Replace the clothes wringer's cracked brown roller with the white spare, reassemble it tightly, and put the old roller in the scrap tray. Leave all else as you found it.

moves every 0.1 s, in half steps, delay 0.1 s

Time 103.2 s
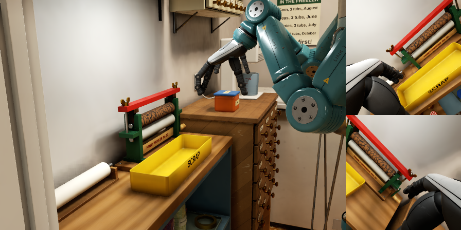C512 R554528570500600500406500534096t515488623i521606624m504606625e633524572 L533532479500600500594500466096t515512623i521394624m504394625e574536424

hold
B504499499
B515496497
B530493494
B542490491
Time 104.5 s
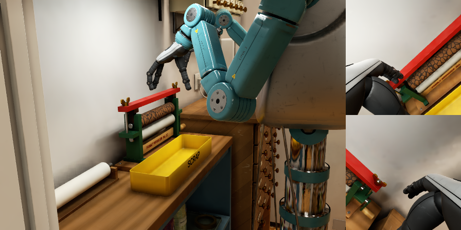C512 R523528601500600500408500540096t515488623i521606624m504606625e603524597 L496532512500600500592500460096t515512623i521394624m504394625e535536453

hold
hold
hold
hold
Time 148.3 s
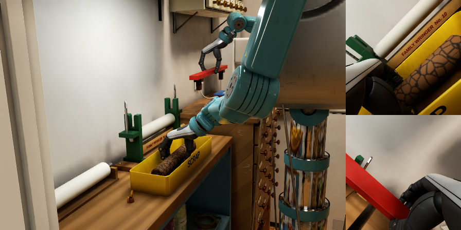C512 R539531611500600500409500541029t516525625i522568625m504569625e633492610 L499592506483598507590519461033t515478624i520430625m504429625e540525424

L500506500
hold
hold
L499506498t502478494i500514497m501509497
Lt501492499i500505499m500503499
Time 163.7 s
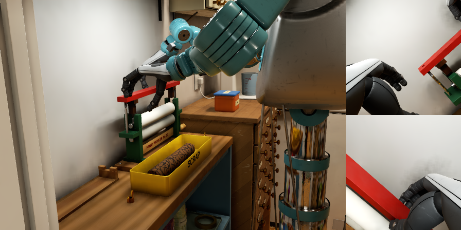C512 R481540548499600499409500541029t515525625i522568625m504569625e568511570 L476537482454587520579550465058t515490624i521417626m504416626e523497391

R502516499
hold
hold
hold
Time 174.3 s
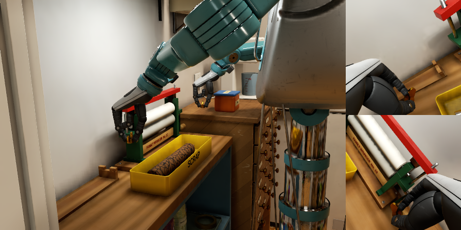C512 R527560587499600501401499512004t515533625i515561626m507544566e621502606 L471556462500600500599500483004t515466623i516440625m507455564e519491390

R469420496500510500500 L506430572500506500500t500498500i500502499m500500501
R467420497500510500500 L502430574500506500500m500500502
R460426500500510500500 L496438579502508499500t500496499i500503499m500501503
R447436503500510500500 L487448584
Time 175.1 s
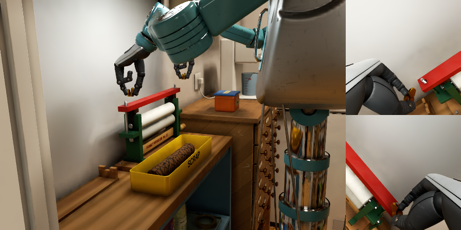C512 R508533589500600500403500525004t515534625i515561626m507544567e599501605 L467533496500600500597500475004t515467624i516439625m507456566e504494418

R471520507t501507498i501493498m500501499 L479520537t500494498i501506498m500499499e493500538
R489518502t501508498i501492498m500501498 L493520512t500493498i501507498m500499498
Rt501504499i501495499 L500512500t501494499i501506499m500499498
R502504499t500504499 Lt500497499i500503499
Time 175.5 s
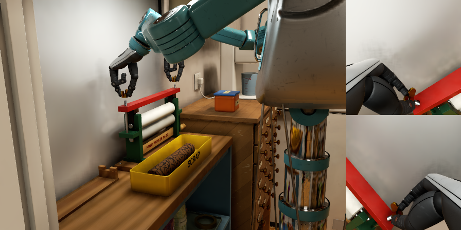C512 R500536591500600500403500525004t515534624i515561625m507544566e593502603 L462536505500600500597500475004t515466624i516439625m507455565e502495427

Rm500500501 Lm500500501
Lm500501502
hold
R500502500 L500504500
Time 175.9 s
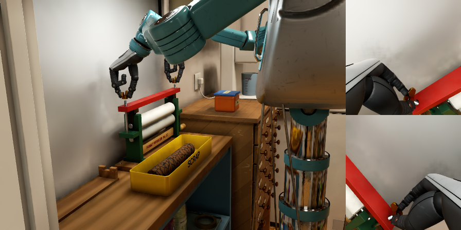C512 R500537591500600500403500525005t516534625i516561626m507545566e593502603 L462537505500600500597500475004t515467624i516439625m507456565e503495427

R500506500 L500506500
R500510500 L500510500
R501512502 L500514500
R501514502 L500514500
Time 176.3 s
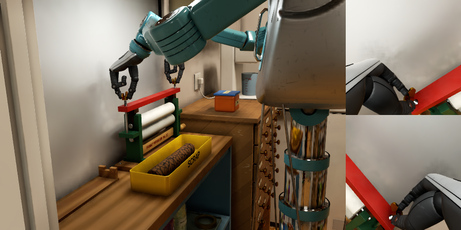C512 R500538591500600500403500525005t516534625i516561626m507545566e594502602 L462538505500600500597500475004t515467624i516439625m507456566e503496427

R500516500 L500514500
R500514500 L500512500
R500510500 L500510500
Ri500496499
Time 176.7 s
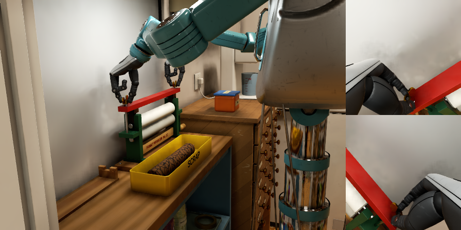C512 R500541591500600500403500525005t516533625i516561626m507545566e594503602 L462541505500600500597500475004t515467624i516439625m507456566e504497427

Rt500507498i500495498
Rt501508498i501494498 Lt500496499i501504499
Rt501509497i501493498m500500499 Lt500495499i501506499
Rt501507498i501495499 Li500504499m500500499
Rt500502500i500498500 Lt500499500i500501500m500500499
R501500502t500499500i500501500m500500501 Lt500501500i500499500m500500501
R502500503t500498500m500500501 L503500501t500502500i500498500m500500501
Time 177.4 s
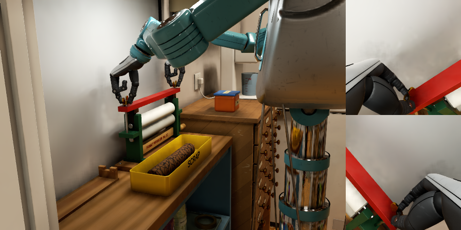C512 R500541591500600500403500525006t516533625i516561626m507545565e594504602 L462541505500600500597500475004t515467624i516439625m507456565e504497427

R507498503t500498500i500502500 L506496501t500502500i500498500
R509494504t500497500i500502500 L509494504t500503500i500498500
R513492506t500494500i500505500m500500501 L512492504t500507500i500494500m500500501
R513492506t500489500i500511499m500499503 L512492504t500512500i500487500m500501503
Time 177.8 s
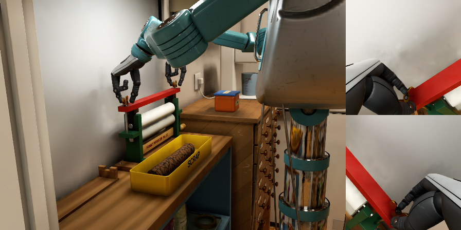C512 R502540592500600500403500525010t516530625i516565626m507545566e595503602 L464540505500600500597500475010t515470624i516435625m507456566e504497427

R512494504t500486500i500518499m500499504 L509494504t500514500i500483499m500502504
R512498507500502500500t500489500i500512500m500500505 L511496510i500490500m499500506
R516500511i500504500m499500505 L515498516500498500500i500497500
R527500513500502500500 L527500516
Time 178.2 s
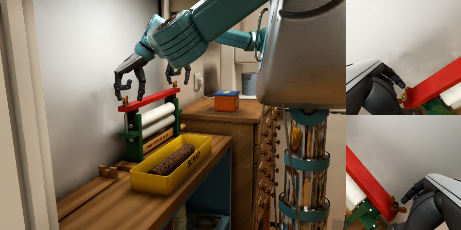C512 R505539593500600501403500526032t515516625i516581625m507544571e598503604 L466539507500600500597500475031t515484624i515419625m506457572e504497428

R538500507m500500502 L538502511
R544500486500502500500e536494512 L544500491m500500501
R538500464 L543500470i500503500
R517500449499502498500i500496500 L521502451500498500500
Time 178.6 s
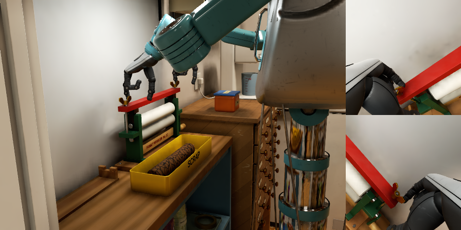C512 R512539592500600501404499527034t515514625i515583625m506544574e605501606 L474539507500600500597500476033t515485624i515417625m506457574e505499429

R491502444499502498500i500495500 L496500446i500505500
R463500457500502500500 L467502455499498498500e497482462
R446500478500502500500i501497501 L446502475i499502500
R443500510 L442502506
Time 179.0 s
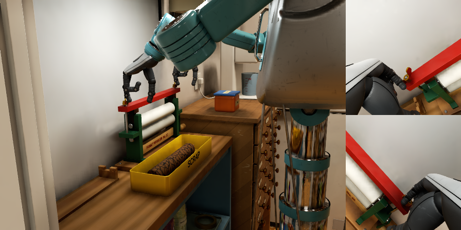C512 R509539583500600500404500529031t515514625i515576625m506544574e601505603 L472539498500600500597500477030t515485624i516424625m506457574e506498419

R454502536500502500500i500502500 L452502533500498500500
R484502553i500504500 L478500552i499497500
R512500556i500505500 L505498556i499496500
R539500542500502500500 L533498545
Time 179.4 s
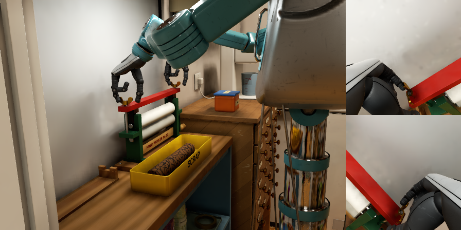C512 R502539590500600500405500530031t515514625i516576626m506544574e595504602 L464540504500600500597500478030t515485624i514423625m506457574e504497426

R552500519500504500500i499503500 L552500526500498500500i501497500
R553502490 L556500495i501499501
R542502466i499499499 L546500468i502502501e508504464
R517500449i499497499 L522502448e504494447
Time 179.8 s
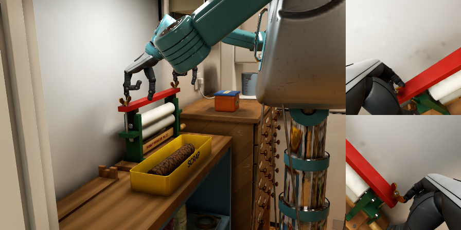C512 R512540592500600500405500531035t516514625i515583626m506544574e604503605 L474539507500600500598500479034t515485624i515416626m506457574e505500430

R490500443i500495500 L494502442i501506500
R462500455i501495500 L467502455i500506499
R447500477 L448502474i499503499
R446500508 L443502503i498500499
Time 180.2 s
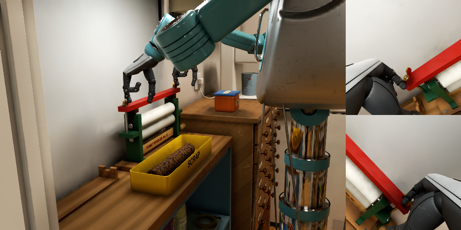C512 R509540583500600500405500532032t515514625i514577625m506544574e601506602 L472540498500600500598500478030t515485624i517424625m506457574e506498420

R454502536i501502500 L450502529
R481502552 L477500553i499496500
R509500556i500503501 L504498559i499496501
R537500543i500503501e544482529 L533498545i500496501
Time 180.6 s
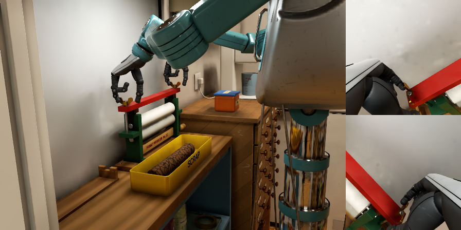C512 R502540590500600500405500531031t515514625i516577625m506544574e594505601 L464540505501600500598499479030t515485624i515423625m506457574e504497426

R553500521i500503500 L551500524
R555500489i499501500 L555502493i501500500
R543502463 L546502468e507504462
R517502449i499497500 L523500450i501503500
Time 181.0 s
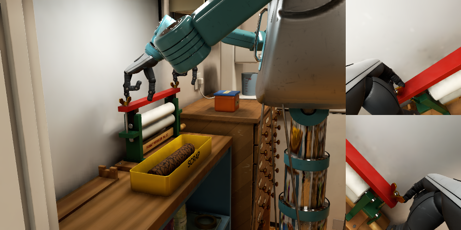C512 R512540592500600500405500531035t516514625i515584626m506544574e604502605 L474540507500600500598500479033t515485624i515417626m506457574e505500430

R491502444i500495500 L495500444i501505500
R465500456i501494500 L467502455i500505500
R448500474 L450502473i499503499
R443500508 L442502502
